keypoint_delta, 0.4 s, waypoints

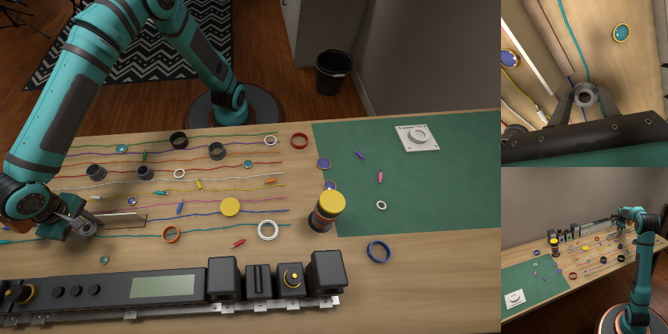R -502 650 207, 0 100 0, -16 0 -99, 46. Base. Camera 1432, -4 85 52, 100 5 0

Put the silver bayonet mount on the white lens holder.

R507404502494500491507500509 B500500500
